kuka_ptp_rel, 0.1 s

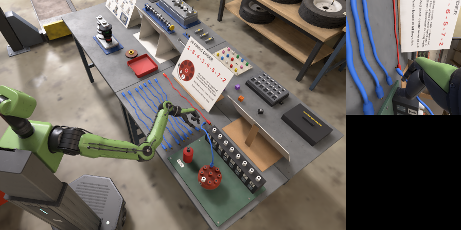R joints 14 60 80 -80 9, 415 -711 879, -46 -65 -61, 81 -58 0, 13, tips 15 27 124, 15 66 125, 6 44 74, -10 40 66. Torso joints 599. Base. Camera -418 -684 2113, 58 8 -81, 14 -99 0

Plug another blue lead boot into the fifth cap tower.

GRIP(13.2)
